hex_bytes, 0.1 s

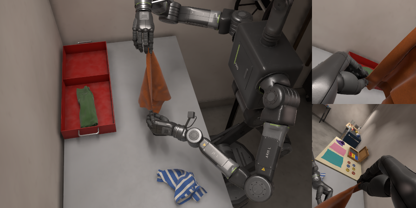R -25 759 857, 2 90 -44, 3 -44 -90, 0, tips 15 45 125, 22 51 126, 5 49 126, -13 47 122, -28 49 109. L -15 1057 778, -42 27 87, 90 22 37, 0, tips 12 -46 123, 22 -51 126, 2 -51 128, -13 -47 122, -27 -48 109. Base. Camera 1234, 0 79 62, 100 0 0

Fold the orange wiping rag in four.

7DB7DE7F27DC7FE7FDFFF8008008008008008008008008008008008008008008008557BD7B183776D881FFF800800800800800800800800800800800800800800800800800800
